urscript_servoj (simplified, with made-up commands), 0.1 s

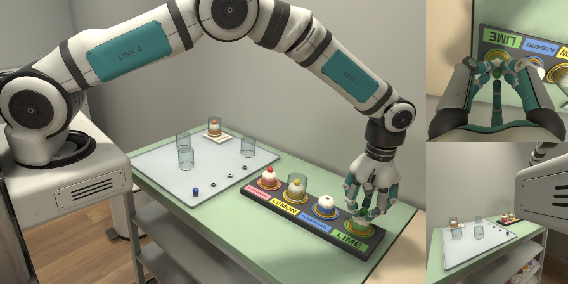R joints 31 59 66 0 54 -87, 642 -345 85, 0 0 -100, 56 83 0, 30, tips 0 -23 146, 22 -7 147, 14 19 147, -13 18 147, -22 -7 147. Torso joints 725. Base. Camera -27 -618 581, 54 71 -45, 80 -60 0
servoj([0.5361, 1.0295, 1.1597, 0.0032, 0.9500, -1.5165])
rq_move(207)
set_thumb([0.000, -0.023, 0.146])
set_index([0.022, -0.007, 0.147])
set_middle([0.014, 0.019, 0.147])
set_ring([-0.013, 0.018, 0.147])
set_little([-0.022, -0.007, 0.147])
set_torso([0.725])
set_base([0.000, 0.000, 0.0000])

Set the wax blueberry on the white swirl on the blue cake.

servoj([0.5322, 0.9775, 1.2023, 0.0032, 0.9586, -1.5125])
set_thumb([0.000, -0.022, 0.146])
set_ring([-0.013, 0.019, 0.147])
set_little([-0.022, -0.007, 0.146])
